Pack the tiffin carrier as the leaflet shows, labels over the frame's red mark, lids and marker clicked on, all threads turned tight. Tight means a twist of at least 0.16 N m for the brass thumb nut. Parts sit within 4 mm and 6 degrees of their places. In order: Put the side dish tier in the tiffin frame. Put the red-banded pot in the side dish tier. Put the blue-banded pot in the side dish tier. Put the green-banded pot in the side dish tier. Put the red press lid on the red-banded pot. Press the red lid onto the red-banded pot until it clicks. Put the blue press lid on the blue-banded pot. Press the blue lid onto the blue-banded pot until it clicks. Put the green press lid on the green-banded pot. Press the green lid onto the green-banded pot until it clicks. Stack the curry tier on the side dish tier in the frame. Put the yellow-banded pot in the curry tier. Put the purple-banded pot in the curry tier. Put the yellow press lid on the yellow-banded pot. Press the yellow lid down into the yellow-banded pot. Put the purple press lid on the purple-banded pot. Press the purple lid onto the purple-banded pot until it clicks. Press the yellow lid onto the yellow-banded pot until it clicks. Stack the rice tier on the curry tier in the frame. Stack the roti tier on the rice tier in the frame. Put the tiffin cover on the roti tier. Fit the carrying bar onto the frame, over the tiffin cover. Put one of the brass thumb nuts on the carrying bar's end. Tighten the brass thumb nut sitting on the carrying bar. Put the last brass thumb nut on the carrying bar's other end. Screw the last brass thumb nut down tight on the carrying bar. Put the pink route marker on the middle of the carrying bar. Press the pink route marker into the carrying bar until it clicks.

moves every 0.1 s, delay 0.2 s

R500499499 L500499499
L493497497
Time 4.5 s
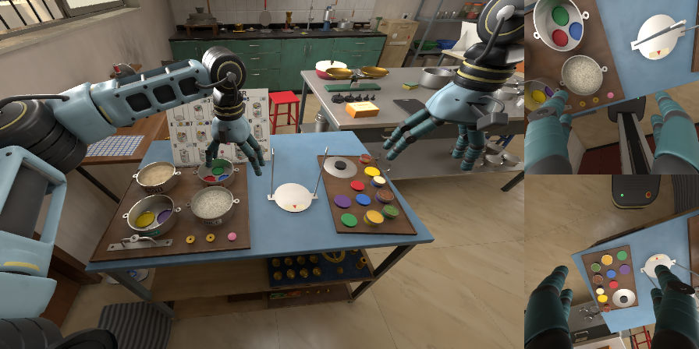C544 R581560330500600500403500524112t519434631i519566631m481566631r481434631e604518258 L482583350500600500597500476112t519566631i519434631m481434631r481566631e417539311 E514544

L482493494
R499500498 L466488490
L451482486
L443479484
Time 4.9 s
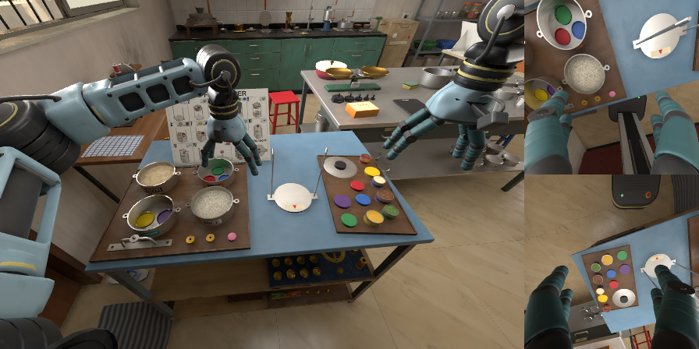C544 R581560330500600500403500524112t519434631i519566631m481566631r481434631e604518258 L479581349500600500597500476112t519566631i519434631m481434631r481566631e415539310 E514544

L442478484
L450482486
L462485489
L476491492
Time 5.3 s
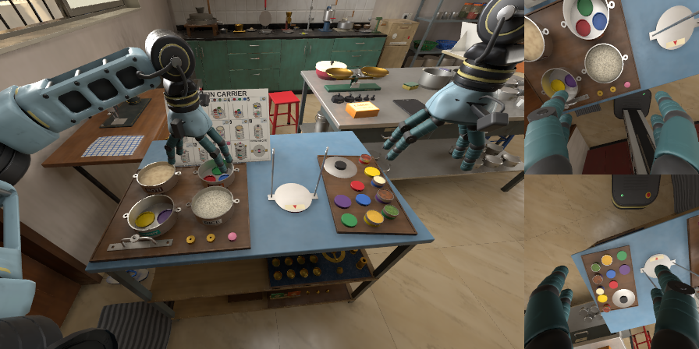C544 R581560330500600500403500524112t519434631i519566631m481566631r481434631e604518258 L460575344501600501597499476112t519566631i519434631m481434631r481566631e402540301 E514544

hold
hold
hold
hold
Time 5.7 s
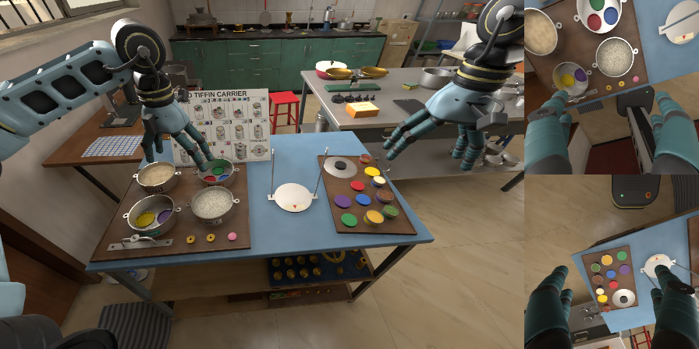C544 R581560330500600500403500524112t519434631i519566631m481566631r481434631e604518258 L452572342500600500597500476112t519566631i519434631m481434631r481566631e395540296 E514544

hold
hold
L500498498
hold
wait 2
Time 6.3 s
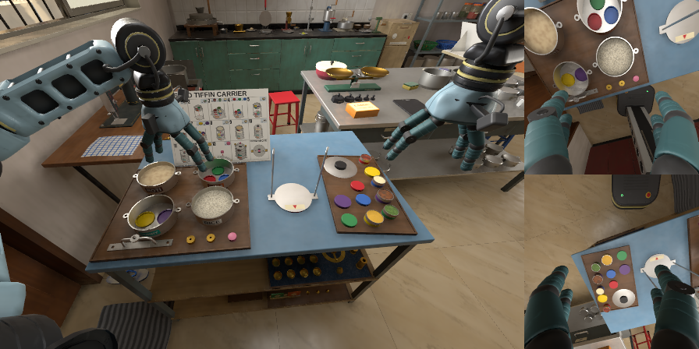C544 R581560330500600500403500524112t519434631i519566631m481566631r481434631e604518258 L452571342500600500597500476112t519566631i519434631m481434631r481566631e395540296 E514544

B501499501
B505494506
B512485515
B521474525
R505502501 B528466533
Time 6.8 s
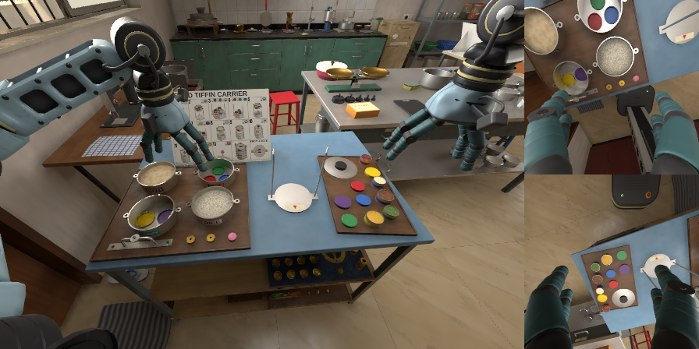C544 R581560330500600500403500524112t519434631i519566631m481566631r481434631e605518258 L452571342500600500597500476112t519566631i519434631m481434631r481566631e396540297 E514544

B534459539
B538454544
B541452547
B541453547
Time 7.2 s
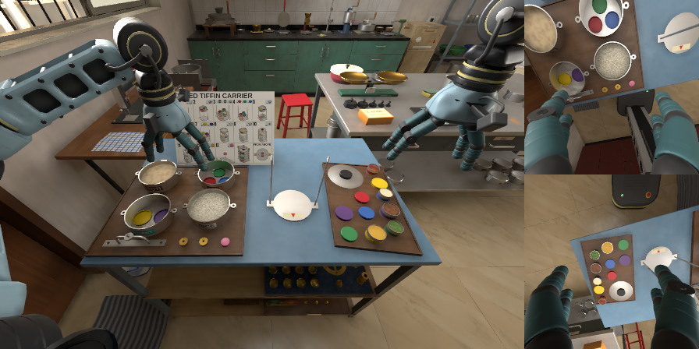C544 R582560330500600500403500524112t519434631i519566631m481566631r481434631e607518261 L453571342500600500597500476112t519566631i519434631m481434631r481566631e398540297 E514544

B539455545
B534459541
B528466534
B521474525
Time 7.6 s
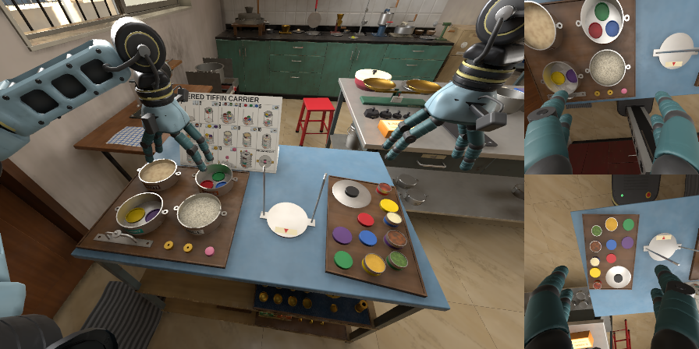C544 R581560330500600500403500524112t519434631i519566631m481566631r481434631e603518258 L452571342500600500597500476112t519566631i519434631m481434631r481566631e395540296 E513544

B514484516
hold
hold
hold
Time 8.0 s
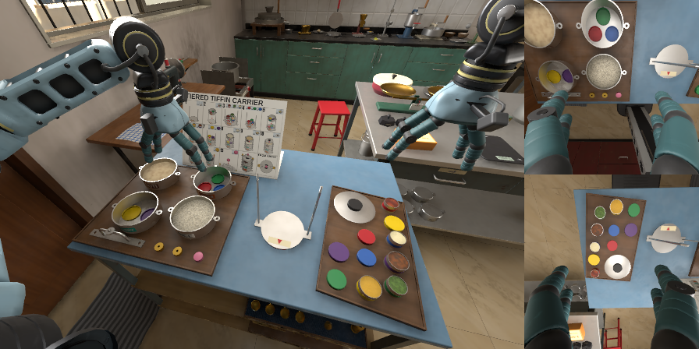C544 R581560330500600500403500524112t519434631i519566631m481566631r481434631e603518257 L451571341500600500597500476112t519566631i519434631m481434631r481566631e394540295 E513544

hold
hold
hold
Lt500502499i500498499m500498499r500502499
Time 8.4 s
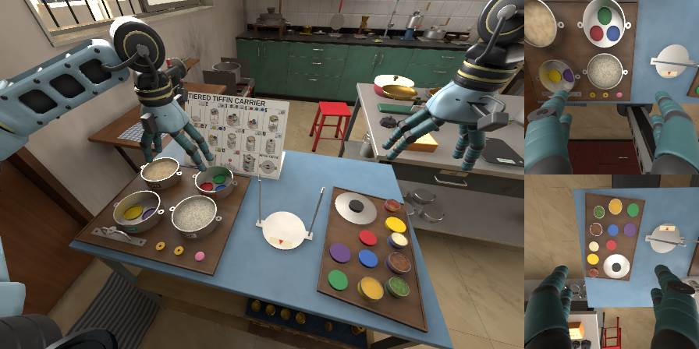C544 R581560330500600500403500524112t519434631i519566631m481566631r481434631e605518258 L452571342500600500597500476112t519566631i519434631m481434631r481566631e396540296 E514544

Lt500510495i500490495m500490495r500510495
Lt500520489i500480489m500480489r500520489
Lt500524484i500476484m500476484r500524484
Lt500518487i500480486m500480486r500520486
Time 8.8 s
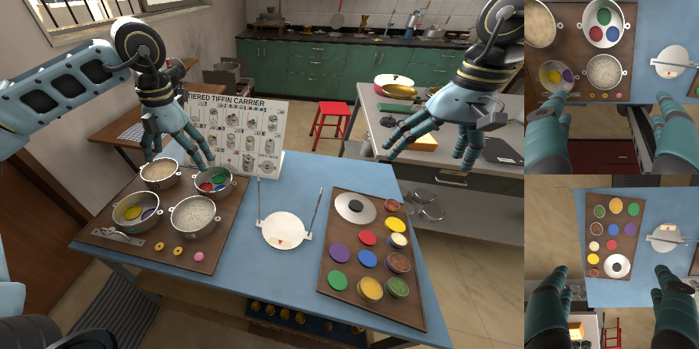C544 R581560330500600500403500524112t519434631i519566631m481566631r481434631e604518258 L452571342500600500597500476112t519569630i519431630m481431630r481569630e395540296 E514544

hold
hold
Lt500501499
Lt500499501i500501501m500501501r500499501
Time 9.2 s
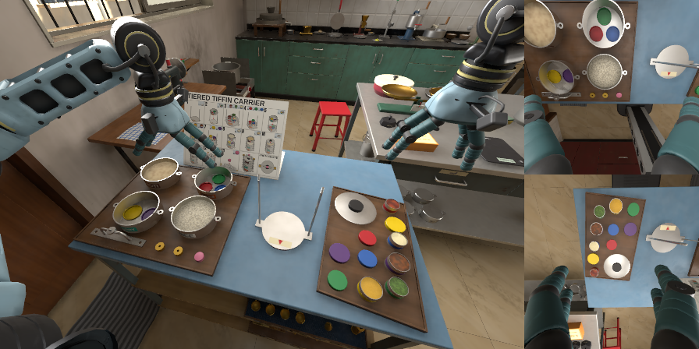C544 R581560330500600500403500524112t519434631i519566631m481566631r481434631e604518258 L452571342500600500597500476112t519594614i519407614m481407614r481593614e395540296 E514544

L500505504500503500500t500495504i500506504m500506504r500494504
L501513512500507500500
L501525524500512500500
L502536535500517500500t500497501i500504502m500504502r500496502
L502544543501521500500t500497502i500505503m500505503r500495503
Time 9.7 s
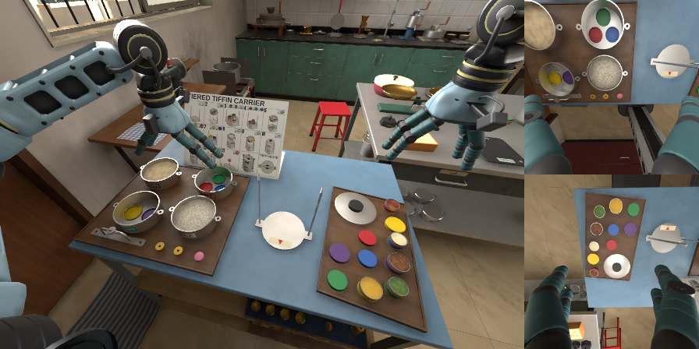C544 R581560330500600500403500524112t519434631i519566631m481566631r481434631e604518258 L452572343500600500597500474112t519591616i519409616m481409616r481591616e396541297 E514544

L502548548501524500500t500496502r500497502
L501550549502525500500t500498502i500504503m500504503r500496503
L501551550502525500500t500494504i500511507m500511507r500489507
L501549548502524500500t500499501i500503502m500503502r500497502
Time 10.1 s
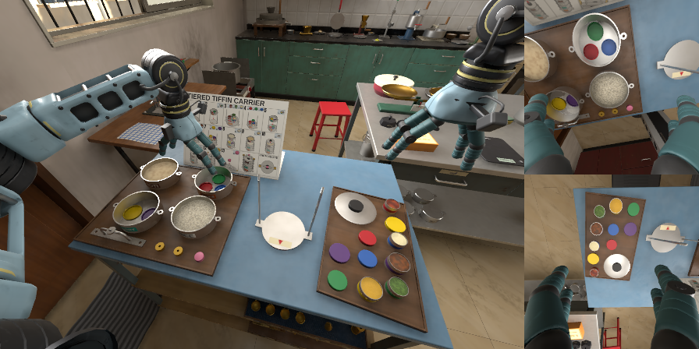C544 R581560330500600500403500524112t519434631i519566631m481566631r481434631e604518258 L453585355500600499589499455112t519587618i519415619m481415619r481585619e402544302 E514544

L502546545502522500500t500496503i500507504m500507504r500493504
L501538537502519500500t500501498i500494496m500494496r500505496
L501529528503514500500
R500499498 L500517517503509500500t500502498i500494496m500494496r500506496
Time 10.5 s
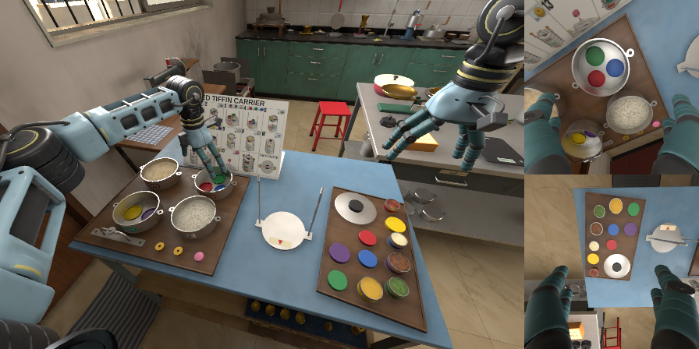C544 R581560330500600500403500524112t519434631i519566631m481566631r481434631e604518257 L453604375500600498570498428112t519583621i519421624m481421624r481579624e413550310 E514544

L500508508
hold
hold
hold
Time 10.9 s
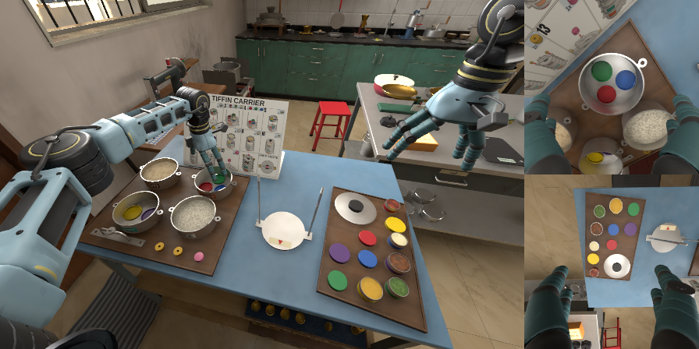C544 R581560330500600500403500524112t519434631i519566631m481566631r481434631e604518257 L454612382500600499560500420112t519584620i519416620m481416620r481584620e421553313 E514544

L501509500
L502520501500500500500
L503529501
L504532502
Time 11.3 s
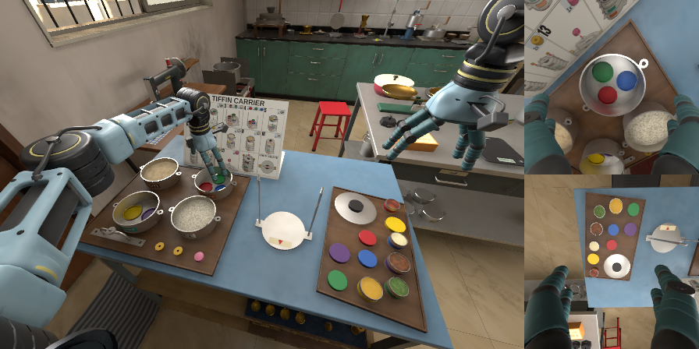C544 R581560330500600500403500524112t519434631i519566631m481566631r481434631e604518257 L454613383500600500559500420112t519584620i519416620m481416620r481584620e421554313 E514544

L503531501
L502527500
L500522499
L500518499
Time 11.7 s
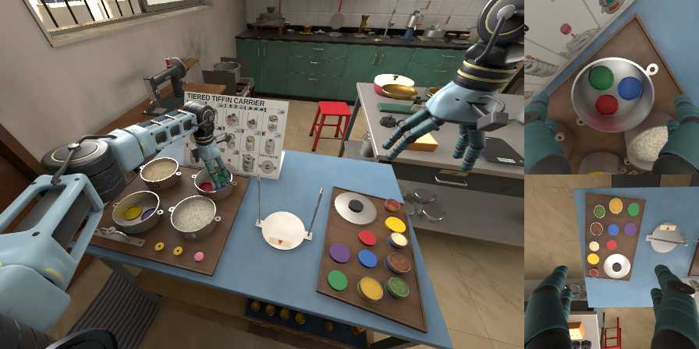C544 R581560330500600500403500524112t519434631i519566631m481566631r481434631e604518257 L455624384500600500559500420112t519584620i519416620m481416620r481584620e425559314 E514544

L500511499
hold
L500501498
hold
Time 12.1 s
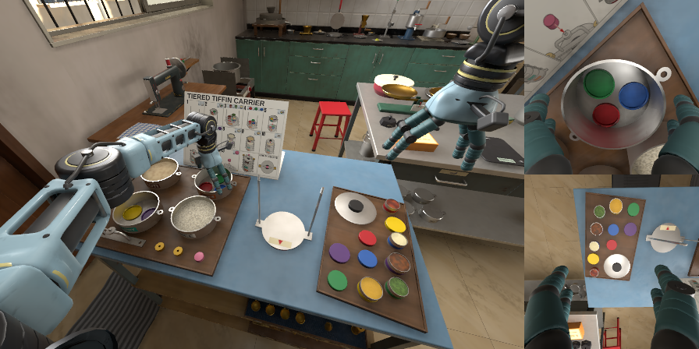C544 R581560330500600500403500524112t519434631i519566631m481566631r481434631e604518257 L455631384500600500559500420112t519584620i519416620m481416620r481584620e427562314 E514544

hold
Lt500495503i500505503m500505503r500495503
hold
Lt500495503r500495503
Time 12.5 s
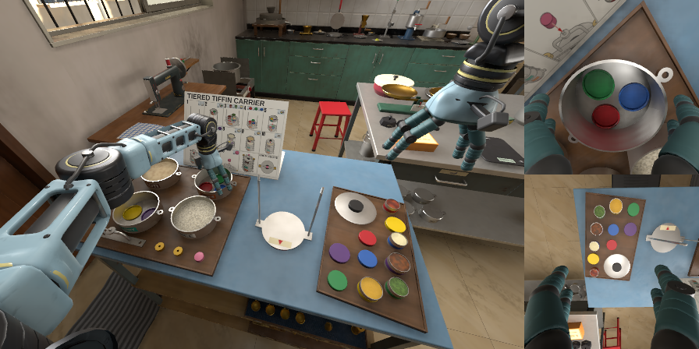C544 R581560330500600500403500524112t519434631i519566631m481566631r481434631e604518257 L455632384500600500559500420112t519584620i519416620m481416620r481584620e427562314 E514544

Lt500495504i500504503m500504503r500496503
Lt500495504i500506504m500506504r500495504
Lt500495504r500495504
Lt500498501i500506504m500506504r500499500
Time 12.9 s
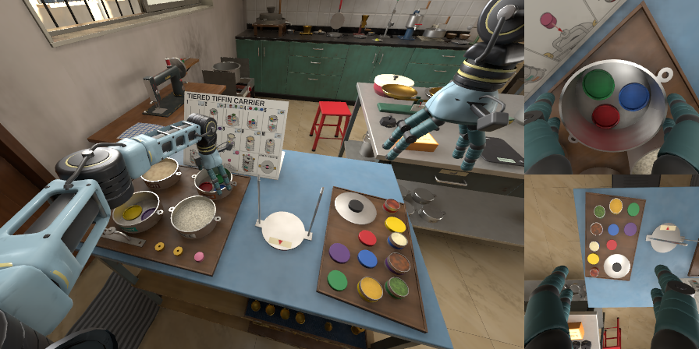C544 R581560330500600500403500524112t519434631i519566631m481566631r481434631e604518257 L455632384500600500559500420112t519577625i519421623m481421623r481579624e426562314 E514544

Li500505503m500505503
Li500505503m500501500
Lt500493503i500507503m500507503r500491504
Lt500482507i500522507m500523508r500475510
Lt500471509i500538508m500540509r500459511
Lt500469508i500544507m500546508r500455510
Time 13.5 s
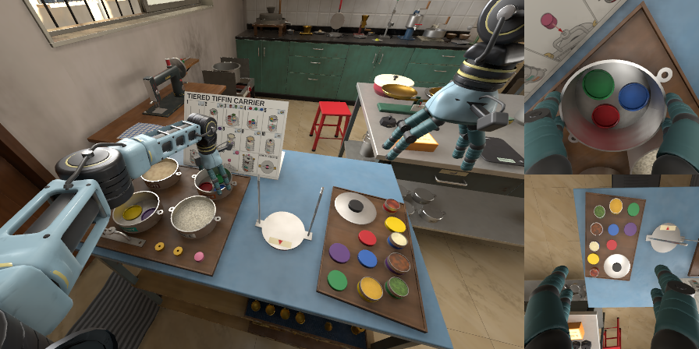C544 R581560330500600500403500524112t519434631i519566631m481566631r481434631e604518258 L455631384500600500559500420112t519576626i519427627m481426626r481578624e426562314 E514544

Li500544507r500456509
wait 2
L499496499
L499489499
L500473499
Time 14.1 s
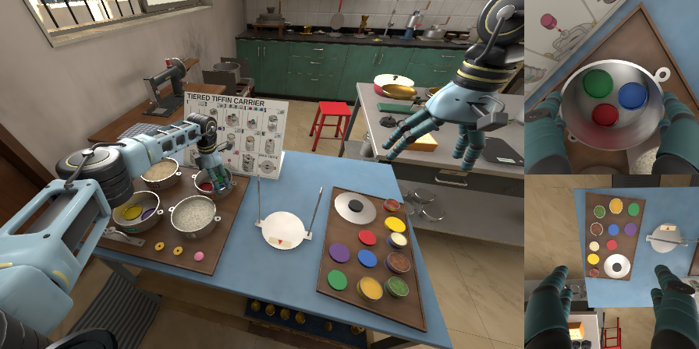C544 R581560330500600500403500524112t519434631i519566631m481566631r481434631e604518258 L455631384500600500559500419112t519572627i519429628m481428627r481574626e427562314 E514544

L503458496
L512445489500501500500
L522439482
L530437476e496472499
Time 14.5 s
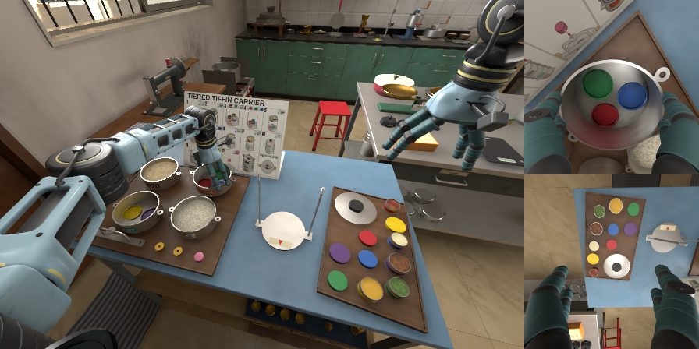C544 R581560330500600500403500524112t519434631i519566631m481566631r481434631e604518257 L456624384500600500559500420112t519571627i519429628m481428627r481573626e424558313 E514544

L534438473e500471499
L537439471499501500500
L537439470m500547507r500458508
L538439470499502500500
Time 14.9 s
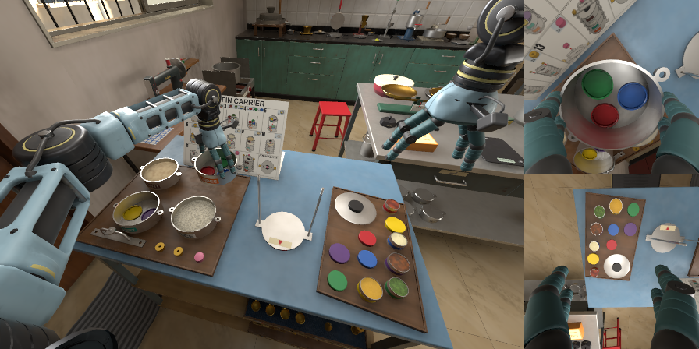C544 R581560330500600500403500524112t519434631i519566631m481566631r481434631e604518257 L464603377500600501559501419112t519571628i519429628m481428627r481573626e421549313 E514544

L539441469
L542446467
L546453463
L552463459499501500500
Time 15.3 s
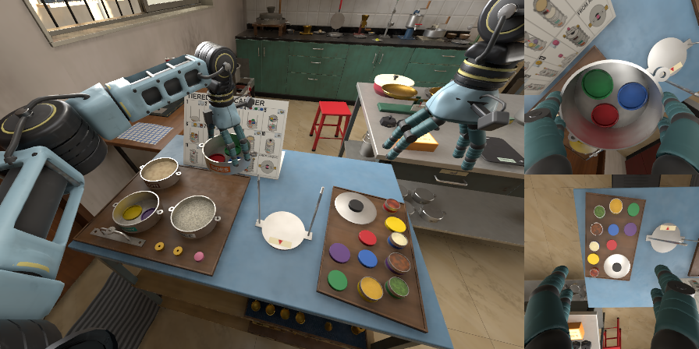C544 R581560330500600500403500524112t519434631i519566631m481566631r481434631e604518257 L477582367500600501558501418112t519571627i519429628m481428627r481574626e424540313 E514544

L556473456
L558484455
L558491455500501499500
L551500460
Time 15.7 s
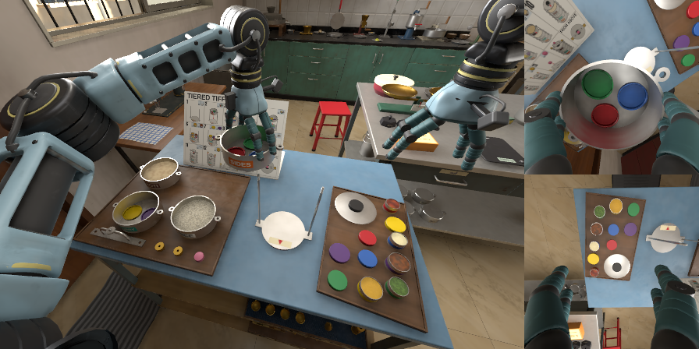C544 R581560330500600500403500524112t519434631i519566631m481566631r481434631e604518258 L494568354499600500557501418112t519571627i519429628m481428627r481574626e433534313 E514544

L541508467500501499500
L526517478
L514522487
L505518494
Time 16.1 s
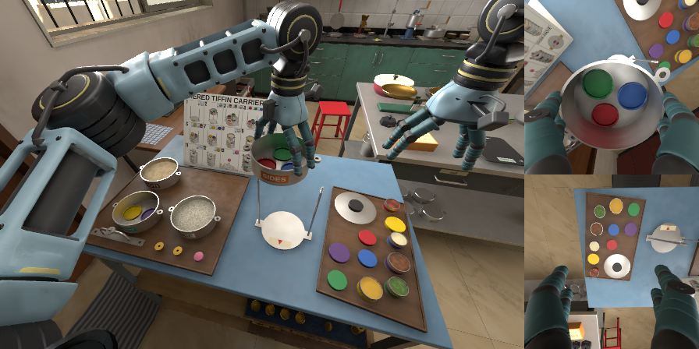C544 R581560330500600500403500524112t519434631i519566631m481566631r481434631e603518258 L512567340500600501556501417112t519571627i519429628m481428627r481574626e443532314 E514544

hold
hold
L499499499500501500500
hold
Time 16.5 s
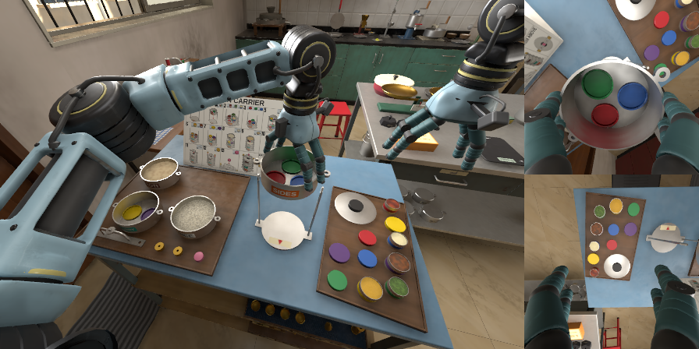C544 R581560330500600500403500524112t519434631i519566631m481566631r481434631e604518257 L516574337500600500556500417112t519571627i519429628m481428627r481574626e445535314 E514544

L499499499
hold
hold
hold
L498499499
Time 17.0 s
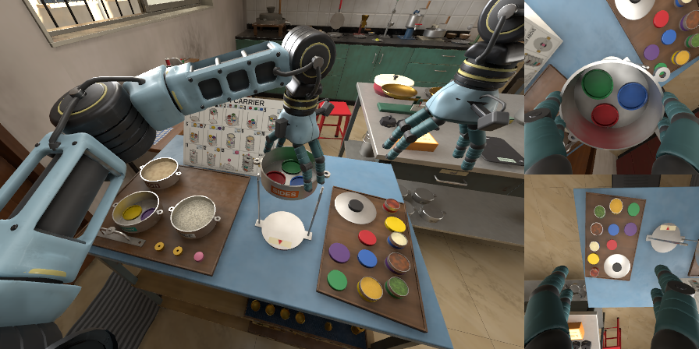C544 R581560330500600500403500524112t519434631i519566631m481566631r481434631e604518257 L516574337500600500555500417112t519571627i519429628m481428627r481574626e445535314 E514544

hold
L498499499t499472507i501544507m501547507r501459508
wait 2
L500511500
L501522500499500500500
L501527500499500501500
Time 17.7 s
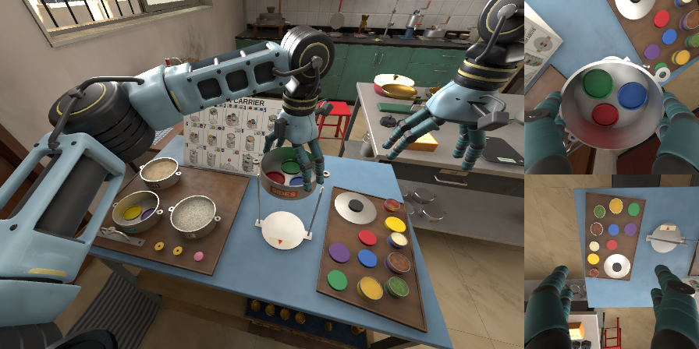C544 R581560330500600500403500524112t519434631i519566631m481566631r481434631e604518258 L516574337500600500555500417112t519571627i519429628m481428627r481574626e445535314 E514544

L501524500
L501519500i501544507m501548507r501459508
L500514499
hold
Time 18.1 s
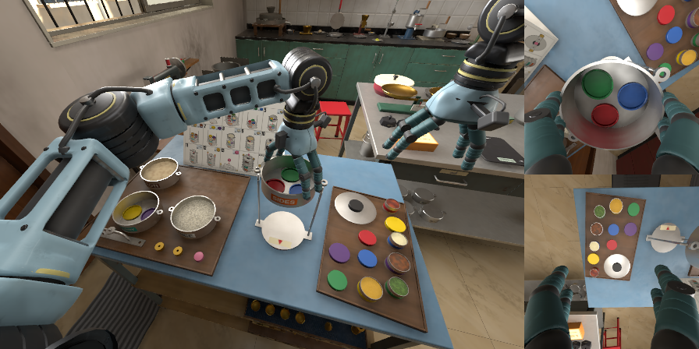C544 R581560330500600500403500524112t519434631i519566631m481566631r481434631e604518257 L517582338499600499555500417112t519571627i519429628m481428627r481574626e445538315 E514544

hold
hold
hold
L499514499
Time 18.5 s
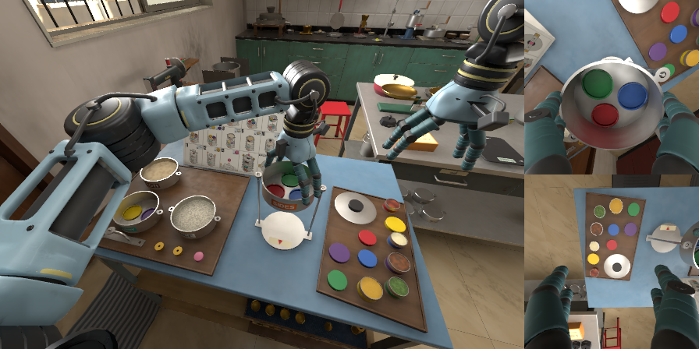C544 R581560330500600500403500524112t519434631i519566631m481566631r481434631e604518258 L517586338499600499555500417112t519571627i519429628m481428627r481574626e445540316 E514544

L499529499e499511502
L498544499i501544507m501548507r501460508e499517503
L498551499e497519502
L499555499e500524502
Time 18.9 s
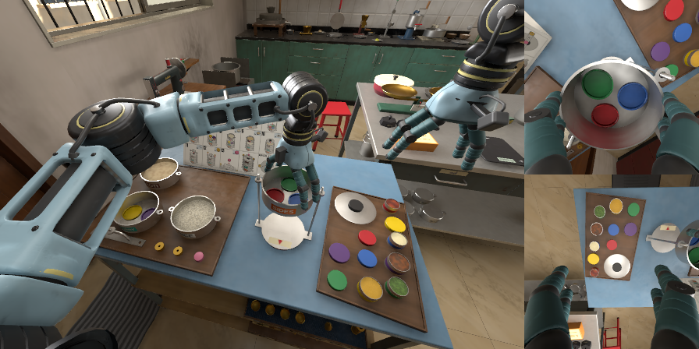C544 R581560330500600500403500524112t519434631i519566631m481566631r481434631e604518258 L517592338499600499555500417112t519571627i519429628m481428627r481574626e444542316 E514544

L499555499
L499555499
L499554499i501544507m501549507r501460508
L499548499i501544507m501549507r501460508
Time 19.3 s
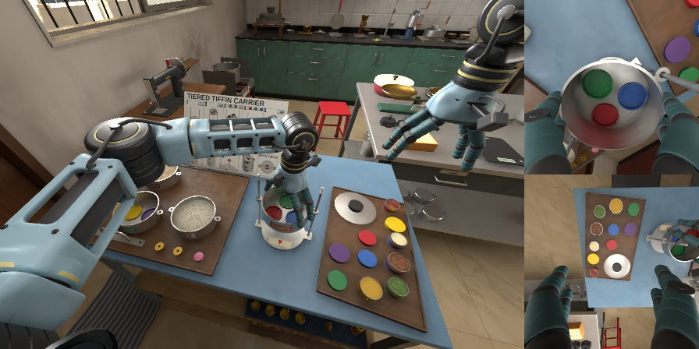C544 R581560330500600500403500524112t519434631i519566631m481566631r481434631e604518257 L517611338499600499555500417112t519571627i519429628m481428627r481574626e444550317 E514544

L499539499i501544507m501549507r501460508
L499527499i501544507m501549507r501460508
L499517499i501544507m501549507r501460508
L499509499i501544507m501549507r501460508
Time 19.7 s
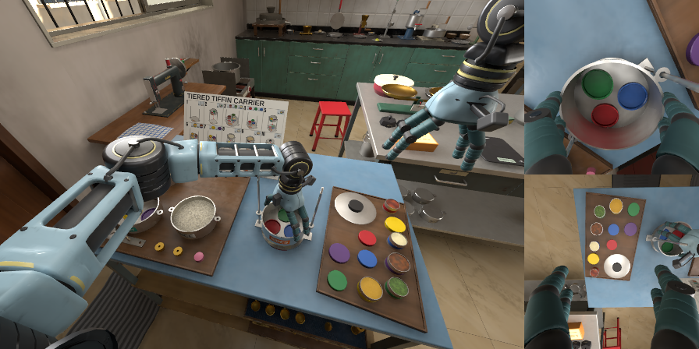C544 R581560330500600500403500524112t519434631i519566631m481566631r481434631e604518257 L517628338499600499555500417112t519571627i519429628m481428627r481574626e445558316 E514544

Lt499472507i501544507m501549507r501460508
Li501544507m501549507r501460508
Li501544507m501549507r501460508
Li501544507m501549507r501460508
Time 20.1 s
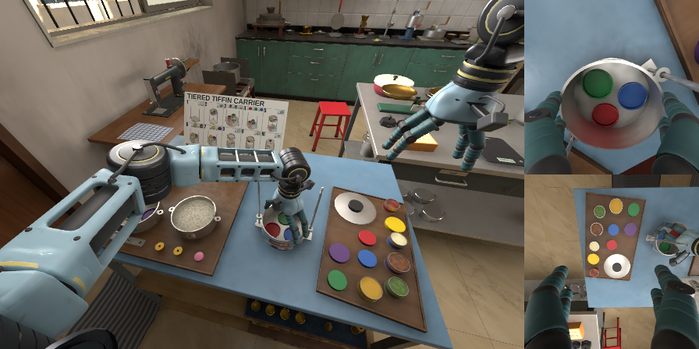C544 R581560330500600500403500524112t519434631i519566631m481566631r481434631e604518258 L517631338499600499555500417112t519572627i519429628m481428627r481574626e446560316 E514544

Lt499479506i501533507m501537508r501470508
Lt500493503i500511504m500512505r500490504
L499500499t500501499i500499499m500499499r500501499
Lt500503498i500497498m500497498r500503498
Lt500504497i500495497m500495497r500505497
Lt500513492i500486491m500487492r500513492
Lr500511493
Lt500508495i500491494m500492494r500506496
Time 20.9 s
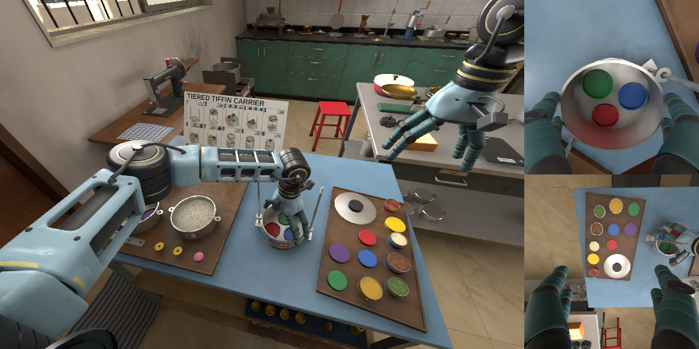C544 R581560330500600500403500524112t519434631i519566631m481566631r481434631e604518258 L517631338499600499555500417112t519576624i519424625m481423625r481578623e446560316 E514544

L499497499t500502499i500497498m500498498
L499486499
L499471499
L499452499
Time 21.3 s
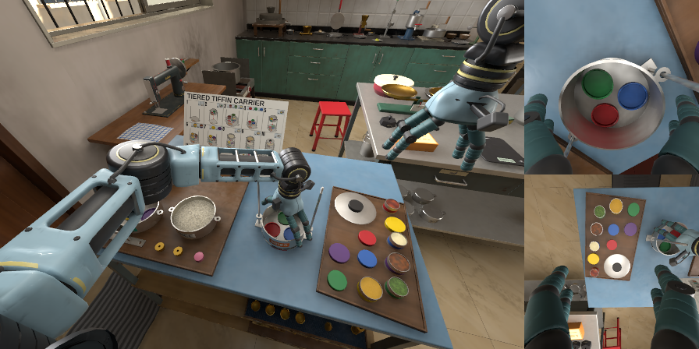C544 R581560330500600500403500524112t519434631i519566631m481566631r481434631e604518258 L517631338499600499555500417112t519586619i519414619m481414619r481586619e446560316 E514544

L499437499
L499427499
L499423499
L498422499
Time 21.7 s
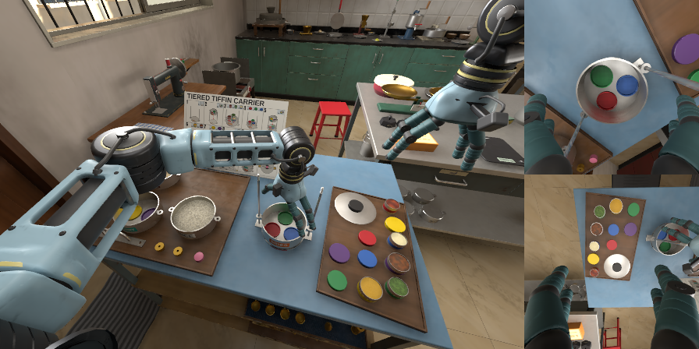C544 R581560330500600500403500524112t519434631i519566631m481566631r481434631e604518258 L517614338499600500555500417112t519586619i519413618m481415619r481586619e444553317 E514544

L495424499
L484434499
L470448500
L450465502
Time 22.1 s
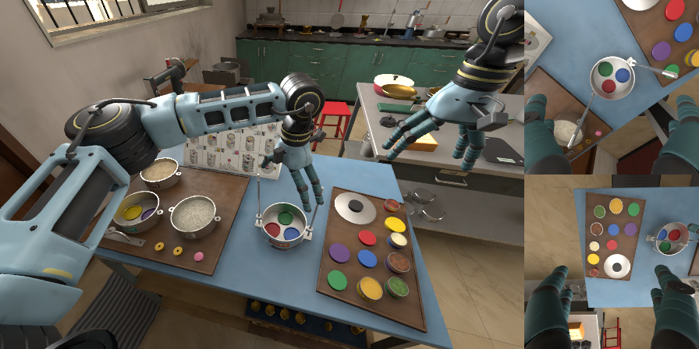C544 R581560330500600500403500524112t519434631i519566631m481566631r481434631e604518258 L516587338500600500555500417112t519586619i519413618m481415619r481586619e443542316 E514544

L435479503e446495491
L425488504e438499486
L421492503500500500500
L421494503
